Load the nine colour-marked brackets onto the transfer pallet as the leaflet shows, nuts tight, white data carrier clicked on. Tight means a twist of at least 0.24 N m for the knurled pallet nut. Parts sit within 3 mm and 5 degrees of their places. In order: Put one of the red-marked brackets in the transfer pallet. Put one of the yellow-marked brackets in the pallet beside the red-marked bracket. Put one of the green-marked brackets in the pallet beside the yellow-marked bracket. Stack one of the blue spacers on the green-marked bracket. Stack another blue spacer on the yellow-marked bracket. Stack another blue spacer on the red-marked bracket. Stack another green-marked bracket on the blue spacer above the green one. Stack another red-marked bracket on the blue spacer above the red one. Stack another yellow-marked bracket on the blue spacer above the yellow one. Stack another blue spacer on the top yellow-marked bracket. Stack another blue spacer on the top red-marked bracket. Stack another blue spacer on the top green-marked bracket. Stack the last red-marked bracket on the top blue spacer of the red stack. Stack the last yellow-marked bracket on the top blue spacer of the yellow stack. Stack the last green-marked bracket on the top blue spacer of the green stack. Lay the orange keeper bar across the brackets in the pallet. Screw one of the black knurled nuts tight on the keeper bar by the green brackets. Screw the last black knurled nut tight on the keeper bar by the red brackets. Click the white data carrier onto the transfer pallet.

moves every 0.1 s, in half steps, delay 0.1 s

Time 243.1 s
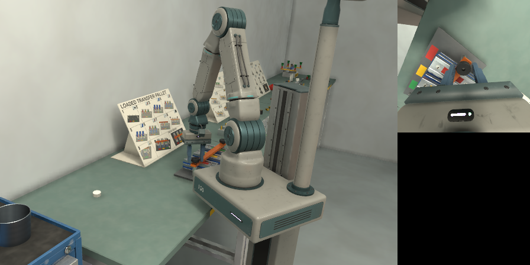C520 R506654596500600499404500473041e527514570

R498500499500502500490
R498500499500508500490
R498500499500546500490
R498500499500588500500
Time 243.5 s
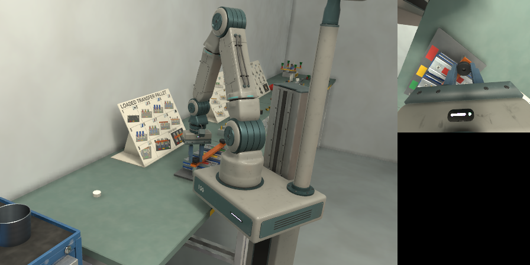C520 R507654596500600499403500477031e526514569

R498500499500612500500
R500500500500618500500
R500500500501618498500
R500500500501618498500
